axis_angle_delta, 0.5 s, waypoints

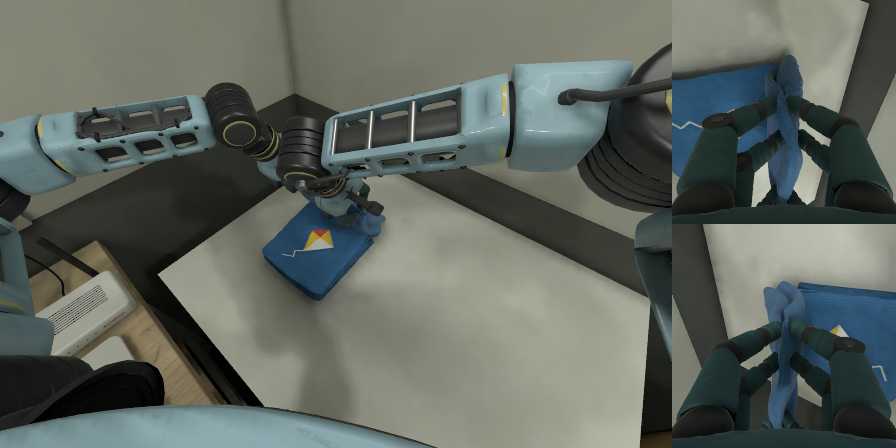R 474 54 975, 45 -23 -86, -77 38 -51, 2, tips 17 -7 131, 19 11 131, -19 11 131, -19 -7 131. L 537 180 976, 45 -22 -86, 77 -39 50, 2, tips 19 8 130, 19 -11 130, -19 -1 130, -19 17 129. Base. Head 11 52. Camera 128 17 1356, 61 12 -79, 20 -98 0

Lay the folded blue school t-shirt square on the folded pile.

right position: -7.9 4.0 -8.2; rotation: -0.46 -0.89 -0.03 6.5; gripper: 0.0; thumb: 0.2 2.9 -2.0; index: 0.0 -4.1 -3.1; middle: 0.0 -3.9 -2.9; ring: 0.0 3.8 -3.1
left position: -8.0 4.0 -8.2; rotation: -0.43 -0.90 -0.03 6.6; gripper: 0.0; thumb: -0.1 -2.7 -1.7; index: 0.0 3.9 -2.9; middle: 0.0 3.5 -3.0; ring: 0.0 -3.6 -2.2
base: 0.0 0.0 0.0
